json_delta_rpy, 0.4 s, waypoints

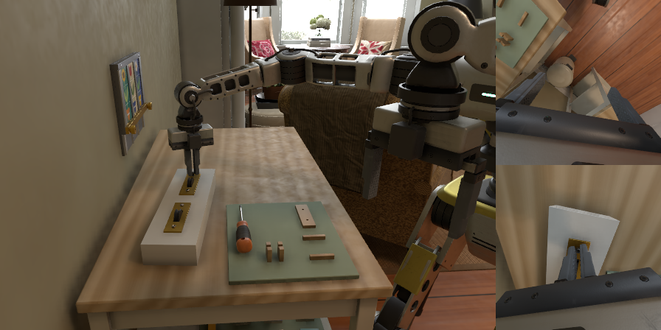R 440 -583 71, 0 0 -100, -97 23 0, 8. L 463 51 249, 0 0 -100, 0 100 0, 110. Base. Camera 878 271 483, -54 -75 -39, -81 59 0

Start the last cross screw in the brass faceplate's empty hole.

{"right": {"rotation": {"roll": 0.1, "pitch": 0.1, "yaw": -52.8}, "grip": 0.00}, "left": {"position": {"x": 0.6, "y": -0.8, "z": 0.2}, "rotation": {"roll": 0.0, "pitch": -0.1, "yaw": 0.0}}}
